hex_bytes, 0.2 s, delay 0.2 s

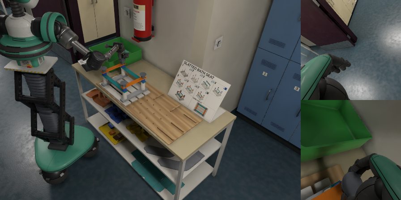R -213 1046 1718, -1 100 0, 24 0 97, 28, tips 15 26 123, 23 70 125, 6 68 124, -10 42 57, -22 42 51. L -1096 888 1806, 0 100 0, -14 0 -99, 96, tips 15 12 123, 21 -106 124, 4 -106 125, -13 -107 122, -28 -104 102. Base. Camera 1220, 1 65 76, 100 -2 0

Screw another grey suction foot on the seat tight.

7F68037FF7EA7F6D28DD0800800800800800800800800800800800800800800800800800800800800800000800800800800800800800800800800800800800800800800800800
